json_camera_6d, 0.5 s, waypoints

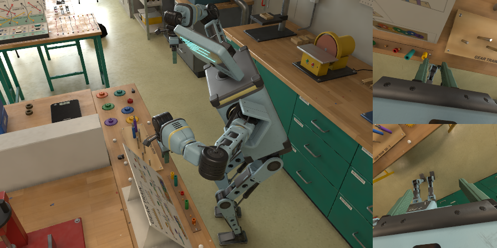R -64 -367 1719, 1 79 62, -5 -61 79, 110. L -96 154 1449, 1 79 62, -36 -57 74, 30. Base. Camera 1131, -1 -79 -62
{"right": {"position": [-0.064, -0.367, 1.719], "rotation": [-0.999, 0.037, -0.031, -0.047, -0.614, 0.788], "gripper": 0.110}, "left": {"position": [-0.096, 0.154, 1.449], "rotation": [-0.935, 0.227, -0.274, -0.356, -0.574, 0.738], "gripper": 0.030}, "base": [0.000, 0.000, 0.000]}

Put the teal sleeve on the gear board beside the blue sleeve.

{"right": {"position": [-0.064, -0.367, 1.719], "rotation": [-0.999, 0.037, -0.031, -0.047, -0.615, 0.787], "gripper": 0.110}, "left": {"position": [-0.049, 0.211, 1.409], "rotation": [-0.934, 0.230, -0.273, -0.356, -0.571, 0.739], "gripper": 0.030}, "base": [0.000, 0.000, 0.000]}
